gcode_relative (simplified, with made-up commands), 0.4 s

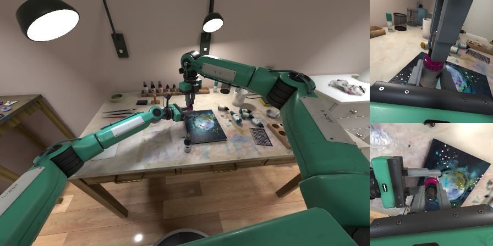R 696 -157 142, 0 -1 -100, 48 -88 0, 22. L 697 -165 91, 27 -95 -17, -96 -28 2, 32. Base. Camera 139 -17 497, 74 -15 -66, -20 -98 0

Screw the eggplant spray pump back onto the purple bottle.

T1 G91 G1 X0.0 Y0.0 Z0.0 A0.0 B0.0 C0.0 S0.2
T2 G91 G1 X0.0 Y0.0 Z0.0 A0.0 B0.0 C0.0 S22.3
